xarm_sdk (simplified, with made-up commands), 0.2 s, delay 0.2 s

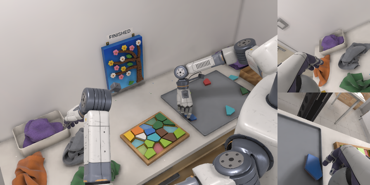R 473 -293 39, 5 -6 -100, -68 72 -8, 36, tips 15 12 124, 15 81 125, 6 44 74, -10 40 66, -22 39 59. L 565 284 358, 0 0 -100, -100 0 0, 96, tips 15 12 123, 21 -106 124, 4 -106 125, -12 -107 122, -28 -104 102. Base. Camera 13 650 1028, 49 -59 -63, -79 -61 -5
right.set_servo_cartesian([473.2, -293.3, 39.0, -175.4, -0.4, -136.6])
right.set_gripper_position(314)
right.move_thumb(14.6, 12.0, 124.0)
right.move_index(15.1, 81.4, 125.4)
right.move_middle(6.0, 43.7, 74.3)
right.move_ring(-10.3, 40.4, 65.8)
right.move_little(-21.7, 39.3, 59.3)
left.set_servo_cartesian([564.7, 284.1, 357.7, 180.0, 0.0, -90.0])
left.set_gripper_position(850)
left.move_thumb(15.1, 12.0, 123.1)
left.move_index(21.1, -105.7, 124.2)
left.move_middle(4.0, -106.2, 125.3)
left.move_ring(-12.5, -106.9, 121.5)
left.move_little(-28.1, -104.4, 102.2)
base.move(0.0, 0.0, 0.0)

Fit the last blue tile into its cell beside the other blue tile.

right.set_servo_cartesian([477.6, -295.3, 31.5, -174.2, -0.3, -136.6])
right.set_gripper_position(311)
right.move_middle(6.0, 43.7, 73.9)
right.move_ring(-10.3, 40.5, 65.6)
right.move_little(-21.4, 39.3, 59.3)
left.set_servo_cartesian([564.3, 284.0, 358.0, 180.0, 0.0, -90.0])
base.move(0.0, -0.1, 0.0)
